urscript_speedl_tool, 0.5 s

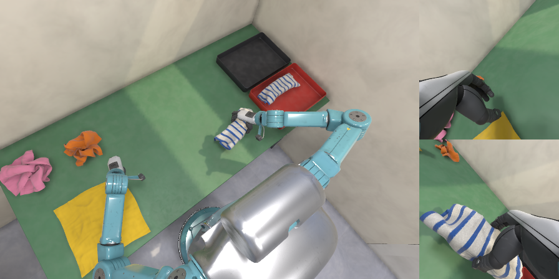R 274 988 505, -1 100 1, -75 -1 66, 67, tips 15 5 125, 20 86 125, 4 87 125. L -252 1037 283, -1 100 3, 48 3 -88, 30, tips 15 -24 124, 21 -69 126, 4 -70 125. Base. Camera 1939, 12 91 39, 99 -13 0

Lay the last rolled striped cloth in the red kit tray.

speedl(in_tool([-0.109, -0.113, 0.000, 0.01, 0.00, 0.29]), a=5) # right
rq_move(117) # right
set_thumb([0.000, 0.000, 0.000]) # right
set_index([0.000, 0.000, 0.000]) # right
set_middle([0.000, 0.000, 0.000]) # right
speedl(in_tool([-0.007, 0.020, 0.000, -0.05, -0.01, -0.31]), a=5) # left
rq_move(176) # left
set_thumb([0.000, 0.000, 0.000]) # left
set_index([0.000, 0.000, 0.000]) # left
set_middle([0.000, 0.000, 0.000]) # left
set_base([0.000, 0.000, 0.000])
